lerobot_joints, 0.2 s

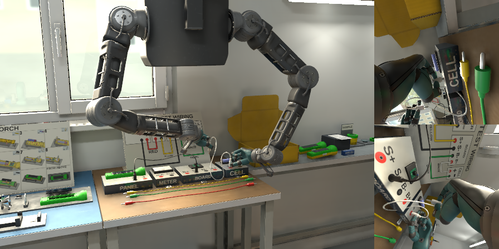R joints 20 21 -111 104 -109 27 43, -62 141 145, -1 85 -53, -100 -1 0, 0, tips 18 43 105, 18 64 107, 7 45 62, -10 44 55. L joints 15 53 -101 84 -63 67 -42, -63 223 62, -39 -85 -36, 92 -37 -12, 0, tips 17 -36 106, 18 -57 108, 6 -46 62, -10 -44 55. Torso joints 532. Base. Camera 1320 -422 543, -93 30 -19, 31 95 -2
{"right_j1.pos": 20.2, "right_j2.pos": 21.1, "right_j3.pos": -110.9, "right_j4.pos": 103.6, "right_j5.pos": -109.0, "right_j6.pos": 26.8, "right_j7.pos": 43.3, "right_grip.pos": 0, "right_thumb_x.pos": 17.8, "right_thumb_y.pos": 42.8, "right_thumb_z.pos": 105.3, "right_index_x.pos": 17.7, "right_index_y.pos": 64.3, "right_index_z.pos": 106.9, "right_middle_x.pos": 6.6, "right_middle_y.pos": 44.9, "right_middle_z.pos": 61.9, "right_ring_x.pos": -10.4, "right_ring_y.pos": 43.8, "right_ring_z.pos": 54.8, "left_j1.pos": 15.0, "left_j2.pos": 53.5, "left_j3.pos": -101.0, "left_j4.pos": 84.0, "left_j5.pos": -63.0, "left_j6.pos": 67.4, "left_j7.pos": -41.6, "left_grip.pos": 0, "left_thumb_x.pos": 16.9, "left_thumb_y.pos": -36.2, "left_thumb_z.pos": 105.5, "left_index_x.pos": 18.4, "left_index_y.pos": -56.9, "left_index_z.pos": 108.3, "left_middle_x.pos": 6.5, "left_middle_y.pos": -45.6, "left_middle_z.pos": 62.0, "left_ring_x.pos": -9.9, "left_ring_y.pos": -43.8, "left_ring_z.pos": 55.3, "t1.pos": 531.7, "forward.pos": 0.0, "left.pos": 0.0, "turn_left.pos": 0.0}

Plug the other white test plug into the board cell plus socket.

{"right_j1.pos": 20.2, "right_j2.pos": 21.2, "right_j3.pos": -110.9, "right_j4.pos": 103.8, "right_j5.pos": -109.2, "right_j6.pos": 26.8, "right_j7.pos": 43.4, "right_grip.pos": 0, "right_thumb_x.pos": 18.7, "right_thumb_y.pos": 49.2, "right_thumb_z.pos": 101.0, "right_index_x.pos": 18.8, "right_index_y.pos": 57.4, "right_index_z.pos": 103.9, "right_middle_x.pos": 6.6, "right_middle_y.pos": 44.8, "right_middle_z.pos": 61.9, "right_ring_x.pos": -10.4, "right_ring_y.pos": 43.8, "right_ring_z.pos": 54.7, "left_j1.pos": 15.3, "left_j2.pos": 52.8, "left_j3.pos": -101.5, "left_j4.pos": 83.7, "left_j5.pos": -63.8, "left_j6.pos": 66.6, "left_j7.pos": -38.7, "left_grip.pos": 0, "left_thumb_x.pos": 21.4, "left_thumb_y.pos": -54.9, "left_thumb_z.pos": 93.8, "left_index_x.pos": 22.5, "left_index_y.pos": -38.7, "left_index_z.pos": 95.9, "left_middle_x.pos": 6.5, "left_middle_y.pos": -45.6, "left_middle_z.pos": 62.0, "left_ring_x.pos": -9.9, "left_ring_y.pos": -43.8, "left_ring_z.pos": 55.2, "t1.pos": 531.1, "forward.pos": 0.0, "left.pos": 0.0, "turn_left.pos": 0.0}
